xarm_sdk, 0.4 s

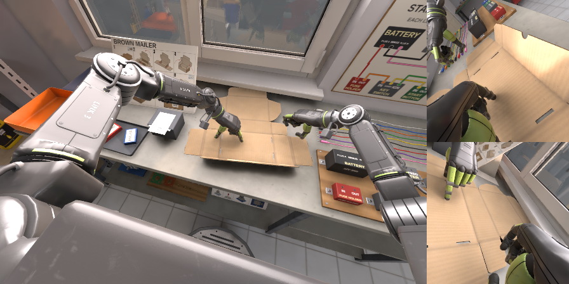R 614 -176 54, 8 15 -98, 54 82 17, 26, tips 17 19 107, 16 75 107, 6 43 75, -10 40 66, -21 39 60. L 533 72 13, 2 -1 -100, -8 100 -1, 71, tips 16 12 123, 15 -103 125, 6 -44 74, -10 -40 66, -22 -39 60. Base. Head 16 54. Camera 93 19 594, 56 16 -81, 28 -96 0
right.set_servo_cartesian([613.6, -176.3, 53.9, 170.0, -0.8, 146.8])
right.set_gripper_position(227)
right.move_thumb(16.6, 18.5, 106.5)
right.move_index(16.3, 75.0, 107.3)
right.move_middle(6.2, 43.4, 74.5)
right.move_ring(-9.8, 39.9, 66.1)
right.move_little(-21.3, 39.2, 60.0)
left.set_servo_cartesian([532.5, 71.5, 13.2, -179.4, 0.9, -175.2])
left.set_gripper_position(627)
left.move_thumb(15.7, 12.5, 123.0)
left.move_index(15.1, -102.6, 124.7)
left.move_middle(6.1, -44.0, 73.8)
left.move_ring(-9.9, -40.2, 66.4)
left.move_little(-21.6, -39.3, 59.9)
base.move(0.0, 0.0, 0.0)
head.move(16.0, 54.3)

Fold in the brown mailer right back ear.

right.set_servo_cartesian([629.1, -181.1, 0.0, 168.6, -0.6, 149.7])
right.set_gripper_position(230)
right.move_thumb(16.5, 18.2, 106.2)
right.move_index(16.2, 75.1, 107.3)
right.move_middle(6.2, 43.3, 74.6)
right.move_ring(-9.8, 39.9, 66.2)
right.move_little(-20.8, 39.2, 60.3)
left.set_servo_cartesian([529.4, 73.0, 5.1, -179.6, 0.4, -174.6])
left.set_gripper_position(494)
left.move_thumb(23.5, 2.6, 125.9)
left.move_index(15.0, -91.8, 127.2)
left.move_middle(6.1, -44.0, 73.9)
left.move_ring(-10.0, -40.0, 66.9)
left.move_little(-21.2, -39.6, 59.7)
